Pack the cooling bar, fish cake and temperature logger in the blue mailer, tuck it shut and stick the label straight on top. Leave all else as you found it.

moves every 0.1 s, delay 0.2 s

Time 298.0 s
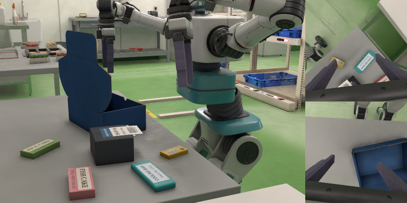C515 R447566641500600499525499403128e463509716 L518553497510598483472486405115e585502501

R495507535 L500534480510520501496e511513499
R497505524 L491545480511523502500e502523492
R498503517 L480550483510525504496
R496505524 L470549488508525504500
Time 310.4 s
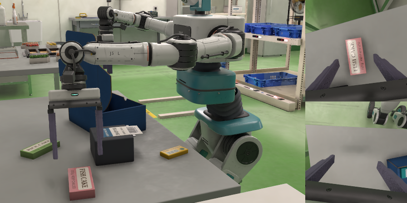C515 R442575686500600500524500403128e484521747 L444598474505597476403500477103e513533509

L502529498
L500520499
L500509499
L500503500
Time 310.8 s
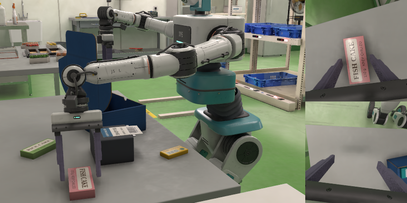C515 R442575686500600500524500403128e484521747 L445611473506597476403500477082e513538509

hold
L500500500500500500478
hold
hold
hold
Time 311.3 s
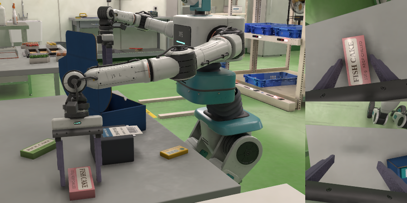C515 R442575686500600500524500403128e484521747 L445613473506597476403500477082e513539509

hold
hold
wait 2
L500486500
L503472501500499500500
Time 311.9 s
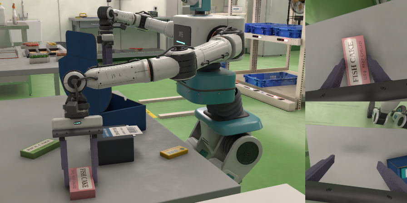C515 R442575686500600500524500403128e484521747 L445613473505597476403500477062e513539509

L518465506500496500500
L534466512500494500500
L540474513500493500500
Re500500500 L538483513500493500500e536491482
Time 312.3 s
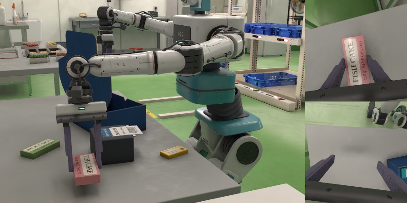C515 R442575686500600500524500403128e484521747 L453600475507597476404500473062e523534502

L526490509501495499500
L517494506501496499500
L520493508501496500500
L527490510500495500500
